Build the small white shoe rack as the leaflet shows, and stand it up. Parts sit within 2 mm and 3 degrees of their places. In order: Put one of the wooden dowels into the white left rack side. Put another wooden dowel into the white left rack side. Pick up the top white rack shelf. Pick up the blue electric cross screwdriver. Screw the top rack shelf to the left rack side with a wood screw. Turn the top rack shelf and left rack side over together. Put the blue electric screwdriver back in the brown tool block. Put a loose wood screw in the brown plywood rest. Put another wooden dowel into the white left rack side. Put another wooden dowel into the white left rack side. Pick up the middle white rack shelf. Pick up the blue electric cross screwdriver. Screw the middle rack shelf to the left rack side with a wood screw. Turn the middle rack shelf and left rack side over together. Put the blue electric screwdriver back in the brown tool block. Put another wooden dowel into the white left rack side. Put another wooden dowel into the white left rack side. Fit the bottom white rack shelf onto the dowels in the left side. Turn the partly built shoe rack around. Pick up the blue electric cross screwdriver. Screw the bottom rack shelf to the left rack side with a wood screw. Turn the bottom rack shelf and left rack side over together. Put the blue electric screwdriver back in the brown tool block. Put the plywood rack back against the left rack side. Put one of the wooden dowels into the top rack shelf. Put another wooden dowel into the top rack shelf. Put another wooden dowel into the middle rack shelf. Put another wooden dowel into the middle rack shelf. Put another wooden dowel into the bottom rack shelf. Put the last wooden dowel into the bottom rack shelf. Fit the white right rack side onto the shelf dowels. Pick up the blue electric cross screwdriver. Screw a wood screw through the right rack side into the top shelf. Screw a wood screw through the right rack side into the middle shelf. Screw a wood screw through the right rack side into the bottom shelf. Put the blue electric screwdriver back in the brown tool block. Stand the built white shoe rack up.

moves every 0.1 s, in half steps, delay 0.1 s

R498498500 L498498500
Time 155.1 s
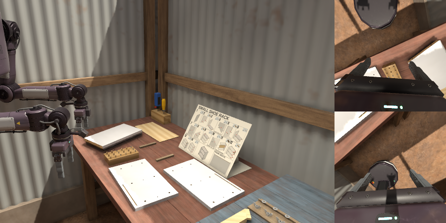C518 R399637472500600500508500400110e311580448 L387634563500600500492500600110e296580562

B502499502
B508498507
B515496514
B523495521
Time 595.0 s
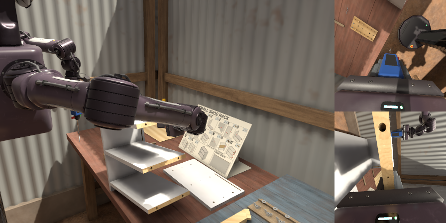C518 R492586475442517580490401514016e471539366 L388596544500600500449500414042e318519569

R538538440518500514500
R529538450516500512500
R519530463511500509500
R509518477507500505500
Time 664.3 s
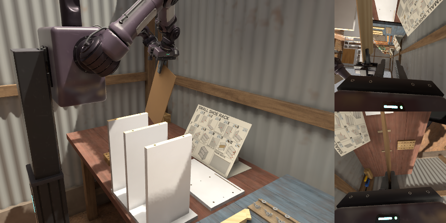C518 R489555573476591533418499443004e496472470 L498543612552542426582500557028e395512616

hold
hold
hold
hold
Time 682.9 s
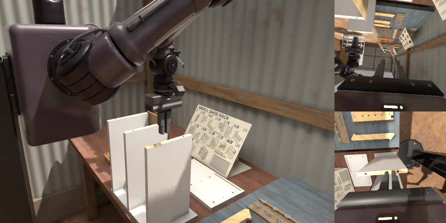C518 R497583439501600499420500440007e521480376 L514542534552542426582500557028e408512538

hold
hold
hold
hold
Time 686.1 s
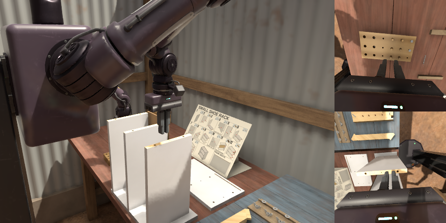C518 R497583439501600499420500440007e521480377 L440664571500600500585500553020e398539539

L499512496
hold
hold
L500498498
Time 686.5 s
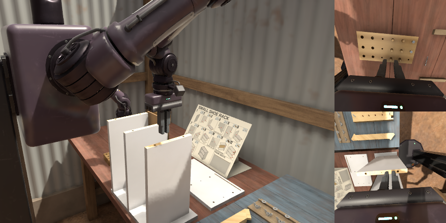C518 R496583439501600499420500440007e521480377 L440666571500600500585500553020e399540539

L500498498
hold
hold
hold
L500512500
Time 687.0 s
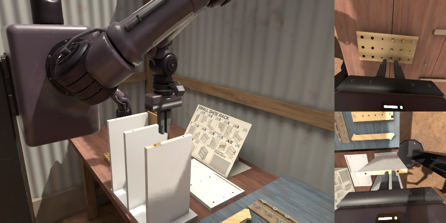C518 R497583439501600499420500440007e521480377 L440666571500600500585500553020e399541539

L500524502
L500526500
L500520498
L500510498
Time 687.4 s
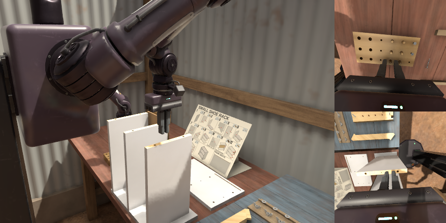C518 R497583439501600499420500440007e521480377 L440671572500600500585500553020e403545537

hold
hold
L499498496500500500480
hold
hold
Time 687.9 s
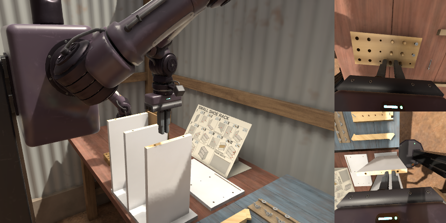C518 R496583439501600499420500440007e521480377 L440672572500600500585500553020e403545537

hold
hold
hold
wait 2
R532484481 L498474498
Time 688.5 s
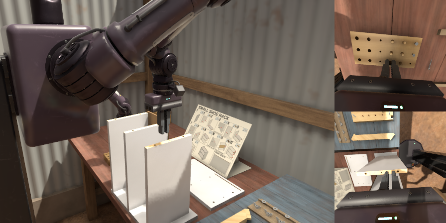C518 R497583439501600499420500440007e521480377 L440672572500600500585500553006e403545537

R564468465 L500448498
R586454452502502500500 L499432494502504500500
R596448448 L502424488500512500500
R600446450e483496436 L511404478500520500500e469442508
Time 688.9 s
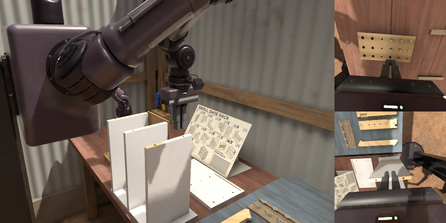C518 R514574431501600500419501441007e520480359 L440659571500600501587499550006e395536540

R598446452 L520388467500526500500e467438507
R593448457 L526380456498528500500e466446503
R587452458e491496491 L529378448498530500500e471454498
R574460464e491494491 L531376445498532502500
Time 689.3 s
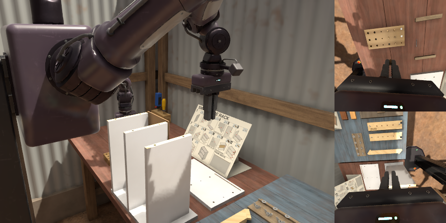C518 R534563421500600500419500441007e516479349 L446633562501600500595499530006e386524540

R560468469 L531378445500532502500
R543476476 L533378445500530502500
R530484484 L533376443498530502500
R515492490 L533376445498530500500e518454498
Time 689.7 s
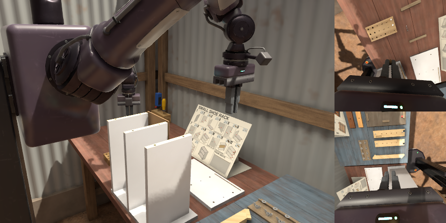C518 R545557417501600500419501441007e515479348 L453606551501600501600499507006e383517539

L534380443498530500500e527434494
R498498498 L539386434498532500500e539412487
L544394425500532502500e550404479
L554418410500530502500e563414475
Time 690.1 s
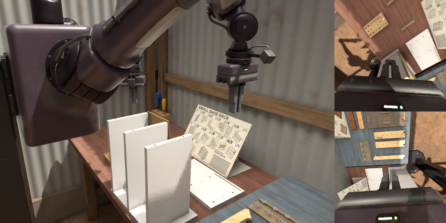C518 R545557417501600500419501441007e515478348 L462582537501600501599499483006e389500536

L564446394498530500500e575428473
L569472387498530500500e587446474
L573490383498530500500e597464472
L572500381498530500500e603476468
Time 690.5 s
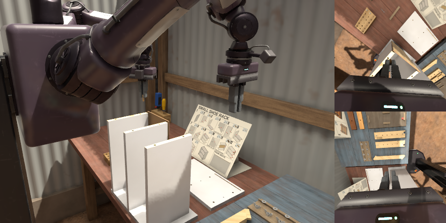C518 R546557416501600500419501441007e515478348 L475574517500600500593500464006e401489532

L573500383500532498500e604482461
L573498383500532498500e605486453
L570500381498530498500e603490443
L570500381498530500500
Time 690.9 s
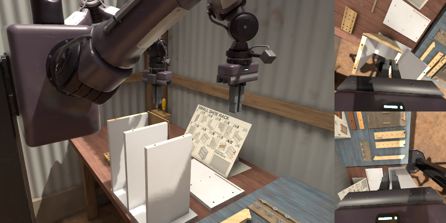C518 R546557416501600500419501441007e515478348 L493575488500600500581500441006e428483520

L571498385498530498500
L566500392500528498500
L557502403500526498500
L544508421498522498500
